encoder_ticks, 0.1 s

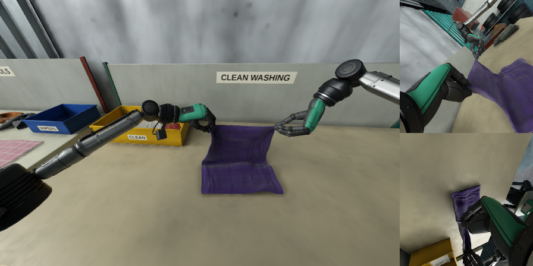R joints 101 49 -78 66 115 -95 159, 615 -238 1002, 41 75 -52, -62 -18 -76, 0, tips 14 41 124, 23 50 126, 3 50 126, -13 47 122, -28 49 110. L joints 75 42 -59 92 115 -39 -55, 598 14 995, 32 -52 -79, -15 80 -59, 0, tips 14 -36 125, 19 -53 126, 4 -50 126, -13 -47 122, -28 -49 110. Torso joints 201. Base. Head 6 24. Camera 172 9 1266, 82 9 -56, 10 -100 -2
3199,2605,1158,2803,3352,970,3853,0,14,41,124,23,50,126,3,50,126,-13,47,122,-28,49,110,2899,2531,1371,3093,3352,1604,1425,0,14,-36,125,19,-53,126,4,-50,126,-13,-47,122,-28,-49,110,201,0,0,2048,2112,2323

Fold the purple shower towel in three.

3180,2569,1155,2746,3336,994,3820,0,17,62,116,20,37,120,4,45,123,-13,47,122,-27,50,110,2891,2515,1354,3064,3320,1642,1449,0,17,-60,115,19,-38,120,4,-43,122,-12,-47,122,-28,-49,110,201,0,0,2048,2112,2323
